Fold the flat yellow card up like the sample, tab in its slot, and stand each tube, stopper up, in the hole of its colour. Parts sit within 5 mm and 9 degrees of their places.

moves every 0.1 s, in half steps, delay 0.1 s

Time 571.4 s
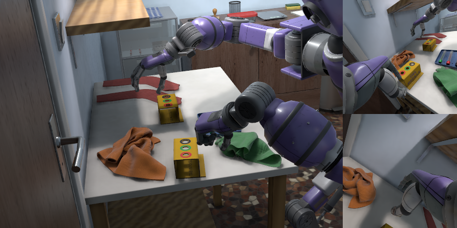C526 R470628573472596496405472486057t515511624i521583625m504583625r488583622e555602636 L517634484501593536593512464014t515474624i515435626m506457574r490460566e594628421

R504498521 L515508572519448487500t501491498i502512497m500500499r500500499
R501500506 L515510572519450487500t500499500i500502500m500499500r500499500
L515512572519450487500t500494499i500504499m500499500
L514510564516454489500t501486496i502511496m500500498r500500498
L511508549512466492500t500501500i500499500m500500501r500501500
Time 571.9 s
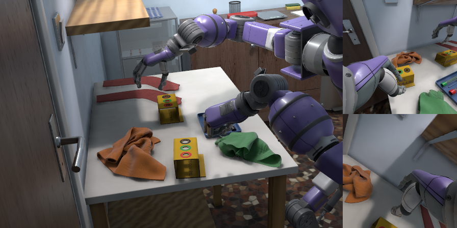C526 R471628576473596496405472486057t515511624i521583625m504583625r488583622e557602638 L521636503491586550599504511003t515467623i516442624m506456574r490459566e588632427

L508506532509478494500t501495499i501505499m500501499r500500499
L503502515505488497500t499507503i498490503m500500502r500500502
Lr500500501
L500500500m500500501
Lt500502500
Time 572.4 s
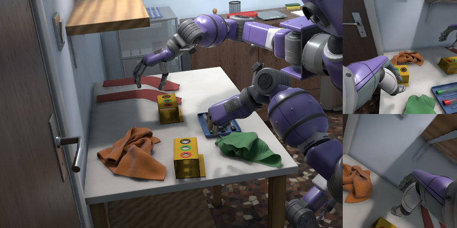C526 R471628576473596496405472486057t515511624i521583625m504583625r488583622e557602638 L522637508488585552598500522007t515469625i515438625m506456575r490460566e585634431

hold
B496496497
B490488493
B484480488
B479474485
B475471482
